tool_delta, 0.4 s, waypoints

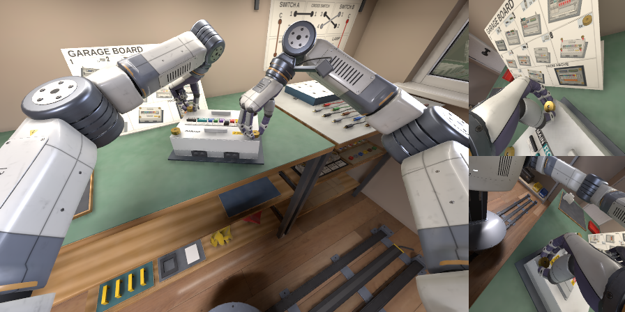R 59 241 378, -1 100 0, -89 -1 -46, 19, tips 16 29 125, 25 63 125, 6 63 125, -10 43 56, -22 42 51. L -162 240 546, 0 100 0, 93 0 -37, 19, tips 15 -29 124, 24 -63 125, 6 -63 125, -10 -43 56, -22 -42 51. Base. Head -2 41. Camera 336, 0 66 75, 100 0 0

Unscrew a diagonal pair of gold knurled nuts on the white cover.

R499501500501501588509t500496500i500506500m500504500r500500500l500500500 L500500500499500588508t499503500i500496500m500496500r500500500l500500500 B500500500
